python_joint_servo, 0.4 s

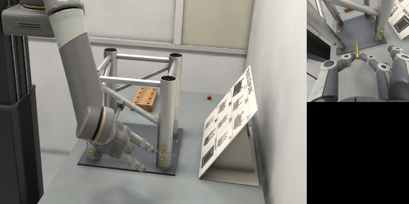R joints 64 75 9 75 -10 89 -77, 391 -313 155, 1 77 -64, 95 -21 -23, 9, tips 0 -18 175, 30 94 176, 0 14 177, -30 95 176. Torso joints 980. Base. Camera 629 -1359 775, -12 91 -41, 99 15 4
arm.servo_j([1.118, 1.310, 0.159, 1.303, -0.175, 1.562, -1.347])
arm.gripper.move(0.009)
arm.move_thumb(0.000, -0.018, 0.175)
arm.move_index(0.030, 0.094, 0.176)
arm.move_middle(0.000, 0.014, 0.177)
arm.move_ring(-0.030, 0.095, 0.176)
torso.move(0.980)
base.move(0.000, 0.000, 0.000)

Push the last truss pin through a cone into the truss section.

arm.servo_j([1.299, 1.398, 0.181, 1.293, -0.317, 1.661, -1.705])
arm.gripper.move(0.000)
arm.move_thumb(0.000, 0.004, 0.165)
arm.move_middle(0.000, -0.020, 0.159)
